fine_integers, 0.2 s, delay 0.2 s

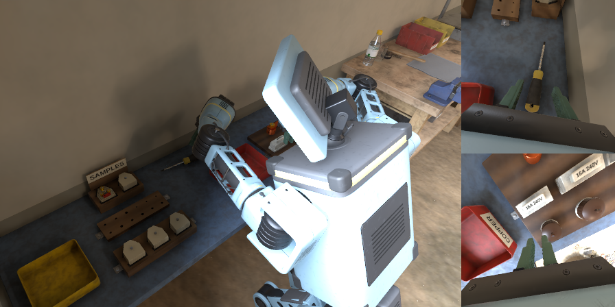R 382 -200 116, 0 0 -100, -30 -95 0, 15. L 616 100 67, 9 58 -81, 99 -16 -1, 58. Base. Camera -185 700 973, 52 -52 -68, -66 -75 7
38153,-19963,11630,-31004,4823,64,1532,61629,9970,6746,-20281,-17194,-6484,5762,0,0,0

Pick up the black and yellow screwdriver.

38152,-20002,11613,-30998,4825,69,1532,61629,9959,6342,-20307,-17180,-6480,5762,2,6,0
